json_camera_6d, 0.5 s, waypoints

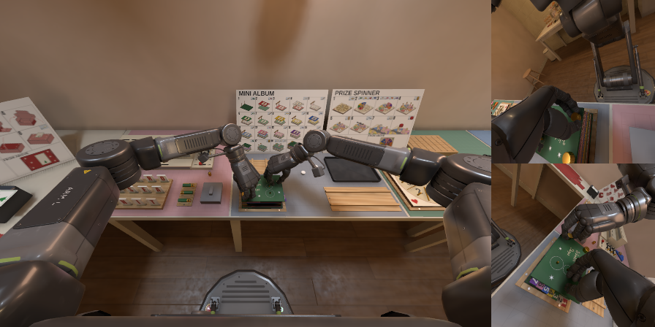R 117 70 639, 0 66 75, -100 0 0, 9, tips 15 34 125, 23 58 125, 6 59 125, -10 40 66, -22 39 59. L -6 109 604, 1 66 75, -58 -61 54, 11, tips 15 -34 124, 24 -61 125, 5 -60 126, -10 -43 56, -22 -42 51. Base. Head 0 47. Camera 602, 0 -66 -75
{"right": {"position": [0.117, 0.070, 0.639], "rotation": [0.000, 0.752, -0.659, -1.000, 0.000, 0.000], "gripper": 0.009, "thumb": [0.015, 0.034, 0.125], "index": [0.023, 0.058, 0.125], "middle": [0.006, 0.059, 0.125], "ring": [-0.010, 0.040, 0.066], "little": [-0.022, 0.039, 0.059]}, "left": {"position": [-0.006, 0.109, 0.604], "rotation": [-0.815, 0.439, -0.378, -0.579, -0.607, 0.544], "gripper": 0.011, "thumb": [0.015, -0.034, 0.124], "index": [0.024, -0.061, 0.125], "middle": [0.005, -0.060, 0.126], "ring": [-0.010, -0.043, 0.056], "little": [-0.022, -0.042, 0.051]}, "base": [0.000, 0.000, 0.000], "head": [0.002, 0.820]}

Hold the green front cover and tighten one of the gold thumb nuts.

{"right": {"position": [0.117, 0.074, 0.641], "rotation": [0.001, 0.749, -0.662, -1.000, 0.000, -0.002], "gripper": 0.010, "thumb": [0.015, 0.033, 0.126], "index": [0.023, 0.058, 0.125], "middle": [0.006, 0.059, 0.125], "ring": [-0.010, 0.040, 0.066], "little": [-0.021, 0.039, 0.059]}, "left": {"position": [-0.007, 0.109, 0.602], "rotation": [-0.413, 0.682, -0.603, -0.911, -0.309, 0.273], "gripper": 0.024, "thumb": [0.015, -0.026, 0.124], "index": [0.024, -0.067, 0.125], "middle": [0.006, -0.068, 0.125], "ring": [-0.010, -0.041, 0.058], "little": [-0.021, -0.041, 0.051]}, "base": [0.000, 0.000, 0.000], "head": [0.001, 0.819]}
